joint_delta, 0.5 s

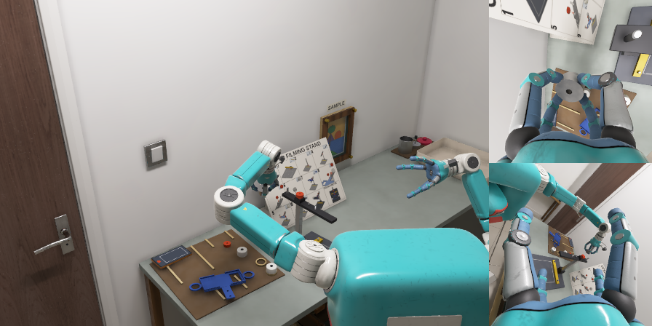R joints 54 33 -2 105 125 -80 58, 391 -106 404, -28 96 -7, 96 28 1, 126, tips 0 -73 123, 72 0 123, 0 72 123, -72 0 123. L joints 87 71 -65 85 -97 84 -56, 595 380 253, 38 8 -92, 2 -100 -8, 33, tips 0 22 122, 23 0 122, 0 -24 122, -24 0 122. Torso joints 365. Base. Camera -1064 450 1253, 88 0 -47, -1 -100 -3

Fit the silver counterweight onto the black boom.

L612342465401496651562485t500467477i458500465m500544463r542500465 B500500500
